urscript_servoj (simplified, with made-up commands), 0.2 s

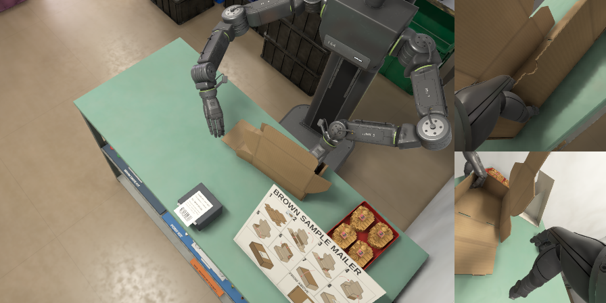R joints 63 45 -61 72 101 -57 -47, 621 -216 923, 9 14 -99, 51 84 17, 81, tips 12 -11 103, 18 88 105, 3 90 105, -11 90 102, -24 88 86. L joints 85 43 -120 117 30 -54 89, 468 125 815, -4 0 -100, -98 21 4, 0, tips 14 -34 104, 17 -44 105, 4 -41 105, -11 -39 102, -23 -40 91. Torso joints 715. Base. Camera 1208 255 2084, -39 -28 -88, -64 77 4
right: servoj([1.0936, 0.7881, -1.0603, 1.2535, 1.7671, -0.9891, -0.8181])
right: rq_move(0)
right: set_thumb([0.012, -0.011, 0.103])
right: set_index([0.018, 0.088, 0.105])
right: set_middle([0.003, 0.090, 0.105])
right: set_ring([-0.011, 0.090, 0.102])
right: set_little([-0.024, 0.088, 0.086])
left: servoj([1.4890, 0.7529, -2.1013, 2.0354, 0.5266, -0.9482, 1.5560])
left: rq_move(255)
left: set_thumb([0.014, -0.034, 0.104])
left: set_index([0.017, -0.044, 0.105])
left: set_middle([0.004, -0.041, 0.105])
left: set_ring([-0.011, -0.039, 0.102])
left: set_little([-0.023, -0.040, 0.091])
set_torso([0.715])
set_base([0.000, 0.000, 0.0000])

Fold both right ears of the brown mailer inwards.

right: servoj([1.0796, 0.7534, -1.0806, 1.2723, 1.7259, -0.9466, -0.7719])
right: set_index([0.018, 0.090, 0.105])
right: set_little([-0.024, 0.088, 0.085])
left: servoj([1.4702, 0.7448, -2.1044, 2.0159, 0.5142, -0.9403, 1.5628])
left: rq_move(254)
left: set_thumb([0.020, -0.074, 0.074])
left: set_index([0.016, -0.022, 0.092])
left: set_middle([0.004, -0.028, 0.097])
left: set_ring([-0.010, -0.034, 0.100])
